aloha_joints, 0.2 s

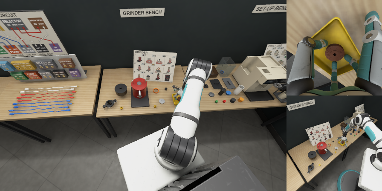R joints 48 74 74 0 31 62, 461 -440 19, 0 0 -100, -34 -94 0, 65, tips 0 -41 147, 105 -34 136, 24 32 146, -23 33 146, -105 -34 136. Torso joints 831. Base. Camera 9 154 1007, 53 -24 -82, -41 -91 0
[0.834, 1.295, 1.298, 0.005, 0.548, 1.084, 0.41, 0.000, -0.041, 0.147, 0.105, -0.034, 0.136, 0.024, 0.032, 0.146, -0.023, 0.033, 0.146, -0.105, -0.034, 0.136, 0.831, 0.000, 0.000, 0.000]

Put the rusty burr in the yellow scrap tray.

[0.831, 1.225, 1.354, 0.005, 0.563, 1.079, 0.43, 0.000, -0.042, 0.147, 0.113, -0.037, 0.130, 0.025, 0.034, 0.147, -0.025, 0.035, 0.147, -0.113, -0.037, 0.130, 0.831, 0.000, 0.000, 0.000]
